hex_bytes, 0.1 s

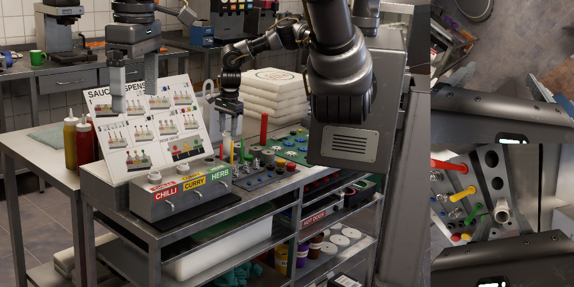R 69 628 1862, 0 100 0, -69 -1 72, 49. L -123 223 825, 0 100 0, -30 0 -95, 110. Base. Camera 746, 1 34 94, 100 -3 0

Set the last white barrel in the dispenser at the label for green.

801805803800800800C3B800800800800800800000800800800
